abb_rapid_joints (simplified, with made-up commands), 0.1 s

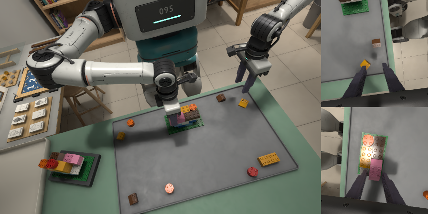R joints 100 25 -104 109 -84 78 -8, 398 -68 872, 0 0 -100, 100 1 0, 44. L joints 108 63 -111 131 93 -81 -23, 339 246 882, 0 0 -100, -100 -1 0, 47. Torso joints 321. Base. Camera 718 -97 1470, -54 -1 -84, 21 97 -15
T_ROB_R: MoveAbsJ [100.3,25.2,-104.1,108.7,-84.4,77.9,-8.5], v10, fine, tool0;
T_ROB_R: g_MoveTo 44.3;
T_ROB_L: MoveAbsJ [107.6,63.2,-110.8,131.0,92.8,-81.2,-23.3], v10, fine, tool0;
T_ROB_L: g_MoveTo 47.4;
Set_torso [320.7];
Set_base [0.0,0.0,0.0];

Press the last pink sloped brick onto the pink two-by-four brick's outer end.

T_ROB_R: MoveAbsJ [100.3,25.2,-104.1,108.7,-84.3,78.0,-8.5], v10, fine, tool0;
T_ROB_R: g_MoveTo 47.2;
T_ROB_L: MoveAbsJ [107.5,63.0,-110.8,131.1,92.6,-81.1,-23.0], v10, fine, tool0;
Set_base [-0.2,-0.1,0.0];
